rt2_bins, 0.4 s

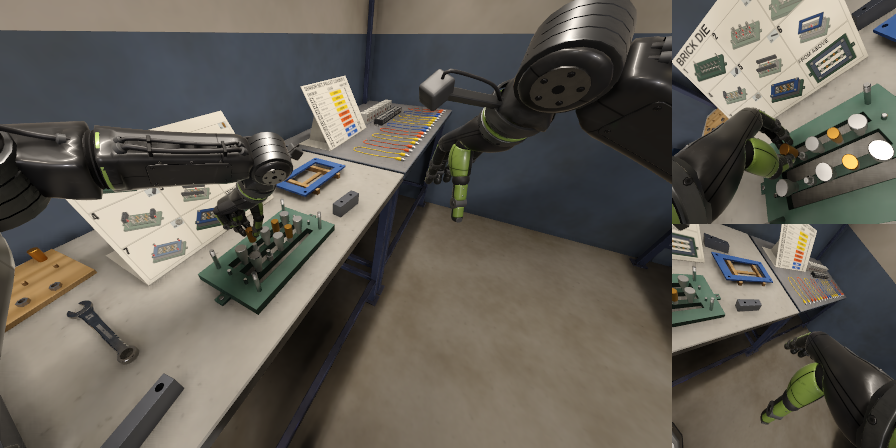R 457 -183 230, 0 0 -100, 100 0 0, 96, tips 15 -12 123, 21 106 124, 4 106 125, -13 107 122, -28 104 102. L 526 196 92, 0 0 -100, -42 -91 0, 11, tips 15 -33 124, 23 -59 125, 6 -60 125, -10 -43 56, -22 -42 51. Base. Camera 109 0 442, 78 0 -62, 0 -100 0

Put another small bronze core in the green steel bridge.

0 128 128 128 128 128 128 0 128 128 128 128 128 128 128 128 128 128 128 128 128 128 128 128 127 119 133 126 128 255 128 128 128 128 128 128 128 128 128 128 128 128 128 128 128 128 128 128
